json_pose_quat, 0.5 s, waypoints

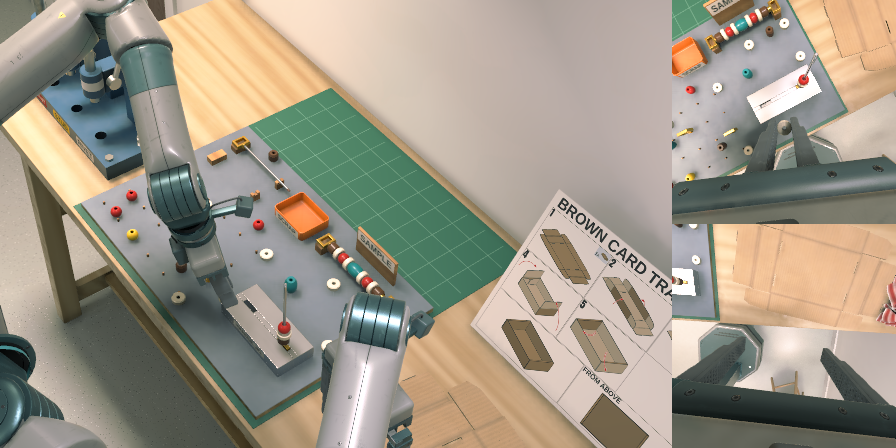R 463 -440 272, 0 0 -100, 0 -100 0, 128. L 483 -36 147, 25 -7 -97, -26 -96 0, 23. Base. Camera -8 -986 1480, 40 54 -74, 84 -54 5
{"right": {"position": [0.463, -0.440, 0.272], "rotation": [0.000, -1.000, 0.000, 0.001], "gripper": 0.128}, "left": {"position": [0.483, -0.036, 0.147], "rotation": [0.017, 0.983, -0.132, 0.130], "gripper": 0.023}, "base": [0.000, 0.000, 0.000]}

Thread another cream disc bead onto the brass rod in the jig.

{"left": {"position": [0.543, -0.099, 0.229], "rotation": [0.017, 0.983, -0.132, 0.129], "gripper": 0.000}}
